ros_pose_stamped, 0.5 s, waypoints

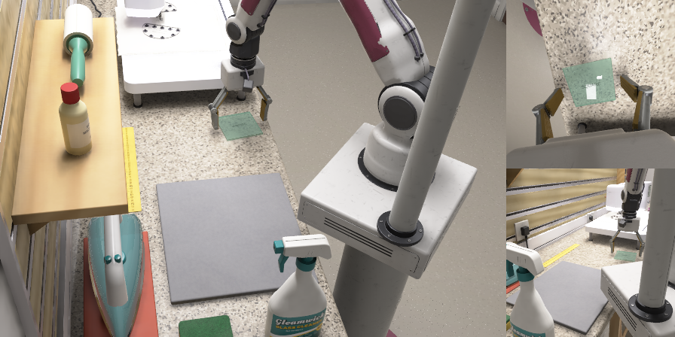R 467 -63 761, -1 0 -100, 58 81 0, 124. Camera -210 1021 1719, 37 -65 -66, -84 -55 6
pose: {position: {x: 0.4672, y: -0.0626, z: 0.7612}, orientation: {x: -0.307, y: -0.952, z: -0.001, w: 0.003}}
gripper: {position: 0.1239}

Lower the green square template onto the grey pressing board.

pose: {position: {x: 0.4699, y: -0.0633, z: 0.7400}, orientation: {x: -0.307, y: -0.952, z: 0.000, w: 0.001}}
